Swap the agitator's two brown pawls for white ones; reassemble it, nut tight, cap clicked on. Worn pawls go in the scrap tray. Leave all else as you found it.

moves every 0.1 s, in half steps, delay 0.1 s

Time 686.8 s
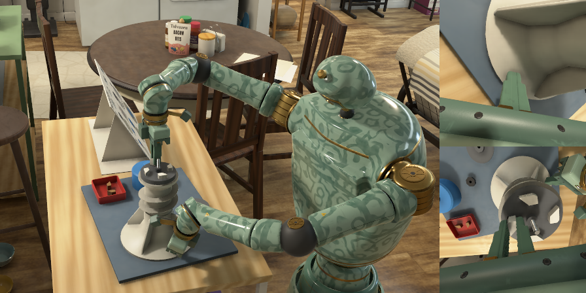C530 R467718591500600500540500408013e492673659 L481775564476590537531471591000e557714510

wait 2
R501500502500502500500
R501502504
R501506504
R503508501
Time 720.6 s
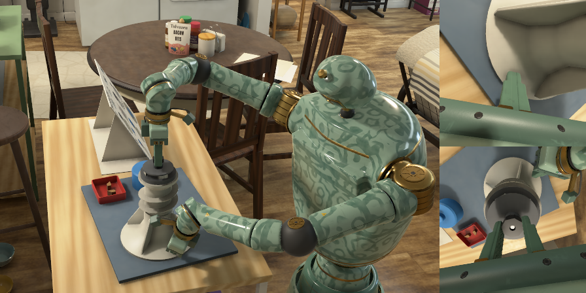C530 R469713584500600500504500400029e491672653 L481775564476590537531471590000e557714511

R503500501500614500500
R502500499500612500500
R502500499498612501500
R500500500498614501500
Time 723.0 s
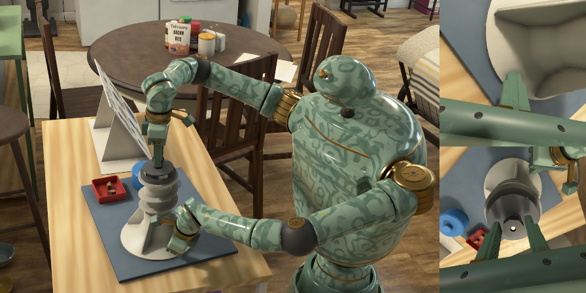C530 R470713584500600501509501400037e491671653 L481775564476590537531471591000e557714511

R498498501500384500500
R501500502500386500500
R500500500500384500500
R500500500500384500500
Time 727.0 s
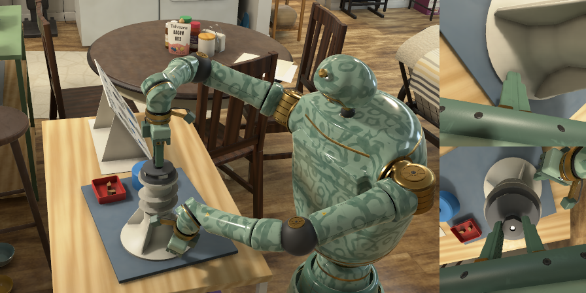C530 R469713584499600500514500401029e492670653 L481775564476590537531471591000e557713511

R500500500500612500500
R500500500500614500500
R500500500498614501500
R500500500498614501500
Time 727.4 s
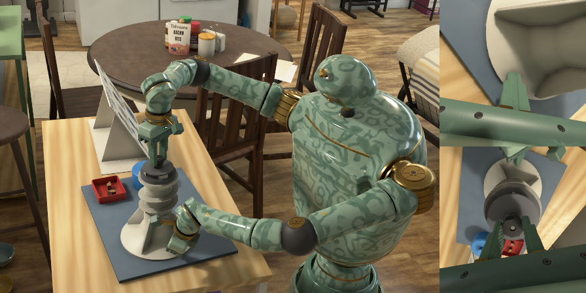C530 R469713584500600501434501425029e491673652 L481775564476590537531471591000e557713511

R500500500498614501500
R500500500500612500500
R500500500500612500500
R500500500500588500500
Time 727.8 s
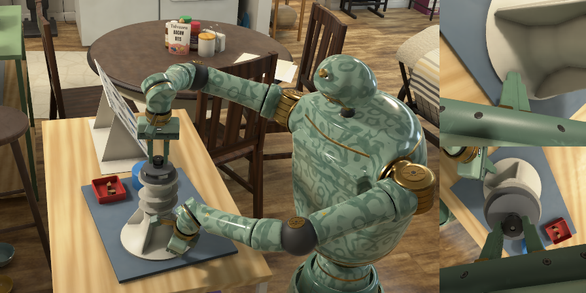C530 R470713584500600501400500502029e490677652 L481775564476590537531471591000e557713511

R500500500500542500500
hold
hold
R500500500500482500510
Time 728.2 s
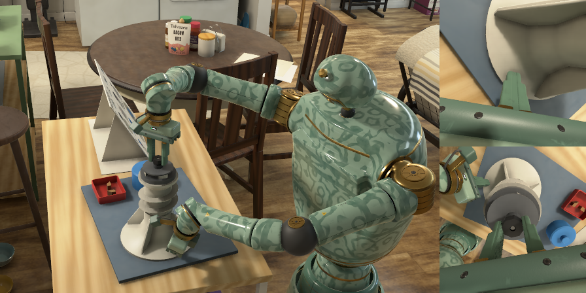C530 R470713584500600501409499541029e489678651 L481775564476590537531471591000e557713511

R500500500500458500508
R500500500500426500500
R498500501500398500500
R500500500500388500500
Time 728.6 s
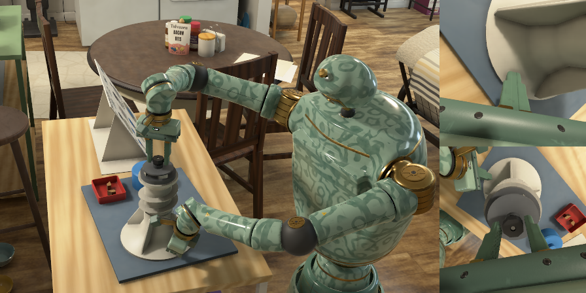C530 R470713584499600501401499510037e490677652 L481775564476590537531471591000e557713511

R500498500500386500500
R500500500502384499500
R500500500502384499500
R500500500500384500500
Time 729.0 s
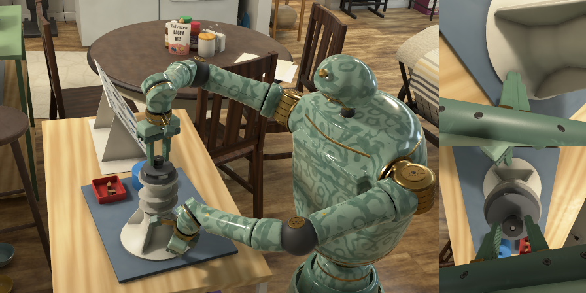C530 R470713584499600501429500430037e491673652 L481775564476590537531471591000e557713511

R498500501500386500500
R498500501500384500500
R500500500500384500500
R500500500500384500500
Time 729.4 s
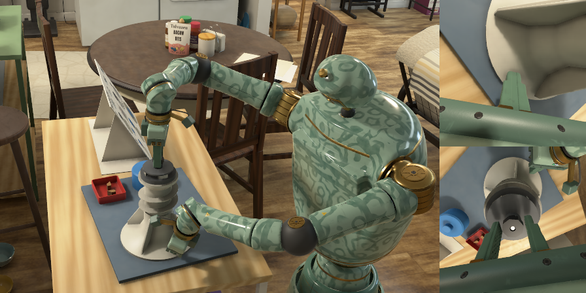C530 R469713584499600501509501400037e492670653 L481775564476590537531471591000e557713511

R500498500502384499500
R500500500502386499500
R500500500500384500500
R500500500500384500500
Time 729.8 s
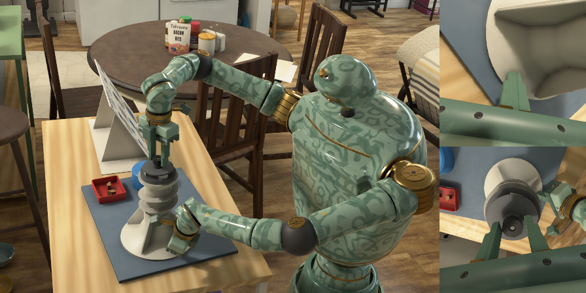C530 R470713584499600501583501444037e493668653 L481775564476590537531471591000e557713511

R500500500500386500500
R500500500500384500500
R500500500502384499500
R500498500502384499500
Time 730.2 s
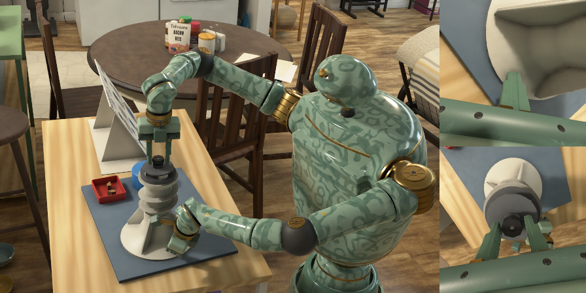C530 R470714584499600500596501530037e493666653 L481775564476590537531471591000e557713511

R500500500499384498500
R498500501499384498500
R498500501500384500500
R500500500500384500500
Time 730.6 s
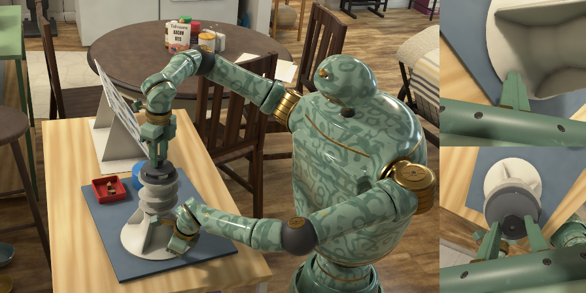C530 R470713584500600500537500593037e494664653 L481775564476590537531471591000e557713511

R500500500502394499500
R500500500500434500500
R500500500500478500500
hold
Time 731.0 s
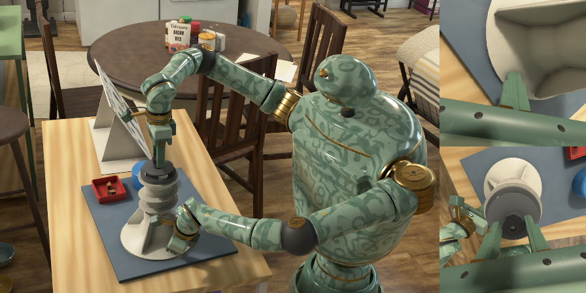C530 R470713584500600500466500594037e495663653 L481775564476590537531471591000e557713511

hold
R498498501500500500482
hold
R500500500
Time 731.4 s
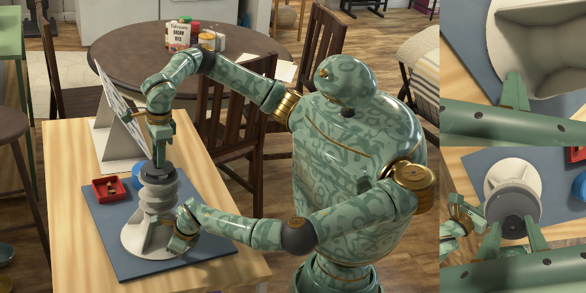C530 R470713584500600501464499593032e495663653 L481775564476590537531471591000e557713511

hold
R500500500500516500500
R500500500500544500500
R500500500500570500500
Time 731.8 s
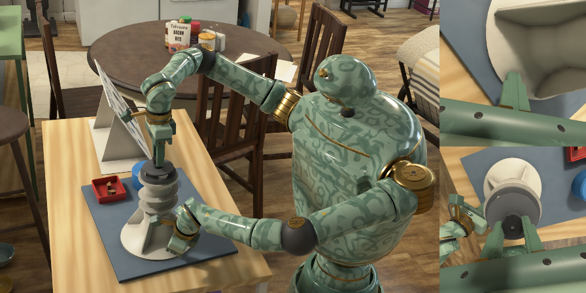C530 R470713584500600501469499595029e495663653 L481775564476590537531471591000e557713511

R500500500500590500500
R500500500500600500500
R500500500500602500500
R500500500498602501500
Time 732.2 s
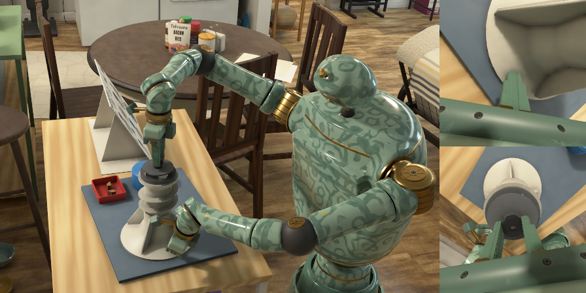C530 R470713584500600501532499595029e494664653 L481775564476590537531471591000e557713511

R500500500498604501500
R500500500501604502500
R500500500501604502500
R500500500501604502500
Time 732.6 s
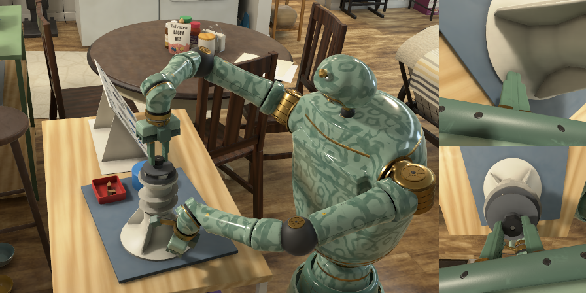C530 R469713584500600501590500543029e493666653 L481775564476590537531471591000e557713511

R500500500501602502500
R501500502501602502500
R501500502501604502500
R501500502501604502500
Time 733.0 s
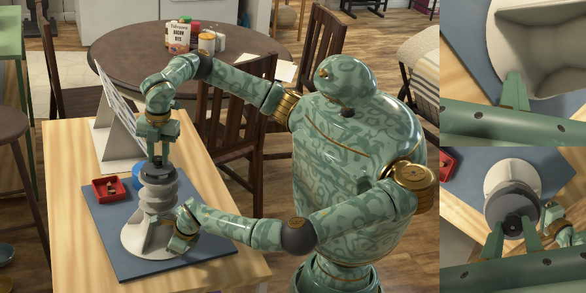C530 R469713584500600500594500466029e493668653 L481775564476590537531471591000e557713511

R501500502501604502500
R501500502501602502500
R501500502501604502500
R501500502501604502500
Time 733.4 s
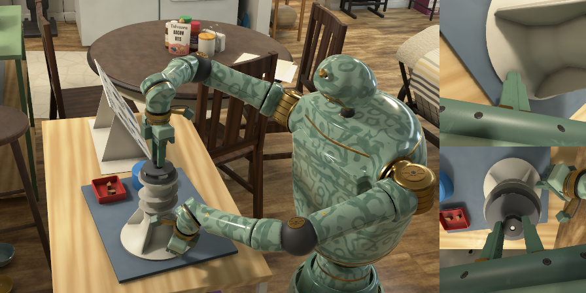C530 R469713584500600500542500409029e492670653 L481775564476590537531471590000e557713511

R500500500500604500500
R500500500500590500500
R500500500500564500500
R500500500500548500500
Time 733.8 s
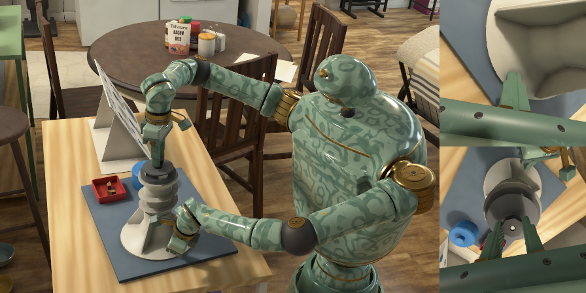C530 R469714584500600500468500405029e491673653 L481775564476590537531471591000e557713511

R500500500500544500500
R500500500500544500500
R500500500500544500500
R500500500500544500500
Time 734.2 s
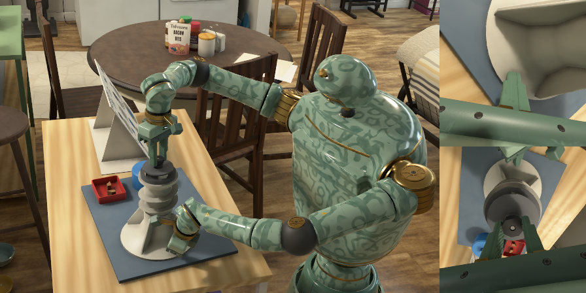C530 R469714584500600500437500422029e491674652 L481775564476590537531471591000e557713511

R500500500500544500500
R500500500500538500500
R500500500500500500500 L500500500
hold
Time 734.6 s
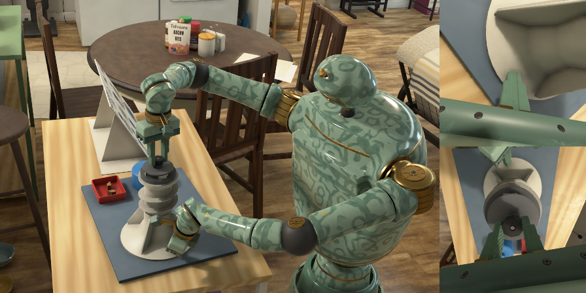C530 R469714584500600500417500444029e490675652 L481775564476590537531471591000e557713511

hold
hold
hold
R500500500500496500518
hold
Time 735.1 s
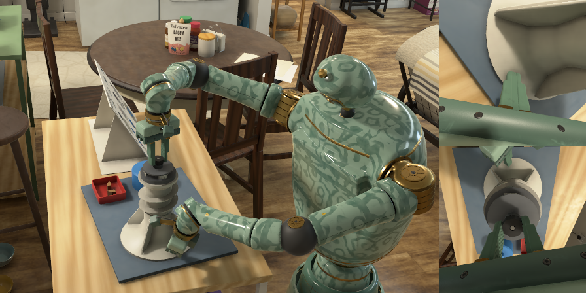C530 R469714584500600500420500440029e490675652 L481775564476590537531471591000e557713511

hold
hold
hold
R502476499
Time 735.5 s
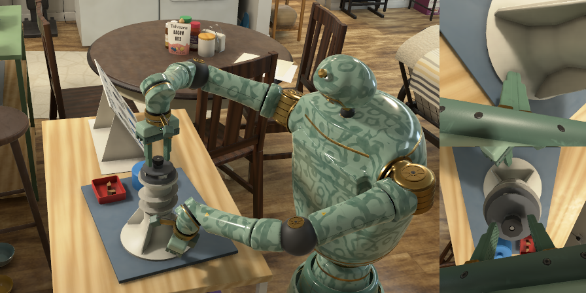C530 R469714584500600500421500439047e490675652 L481775564476590537531471591000e557713511

R502442499
R498422520
R490420547
R481440579
